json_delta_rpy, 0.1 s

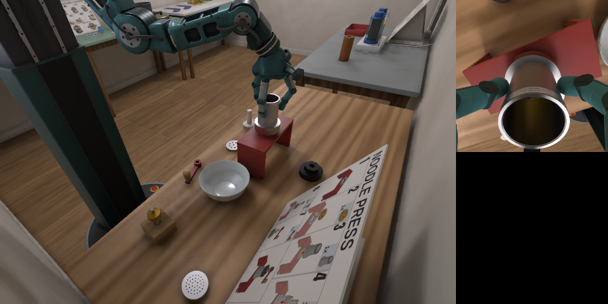R 574 178 189, 0 0 -100, -86 -51 0, 55, tips 0 -35 152, 33 19 153, -30 17 152. Base. Camera 766 -405 526, -38 67 -64, 88 46 -5

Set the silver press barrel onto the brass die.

{"arm": {"position": {"x": 0.3, "y": 0.3, "z": -1.3}, "rotation": {"roll": -0.6, "pitch": 1.0, "yaw": 5.5}, "grip": 0.39, "thumb": {"thumb_x": 0.0, "thumb_y": -1.4, "thumb_z": 0.0}, "index": {"index_x": 1.2, "index_y": 0.4, "index_z": 0.1}, "middle": {"middle_x": -1.5, "middle_y": 1.3, "middle_z": 0.4}}}
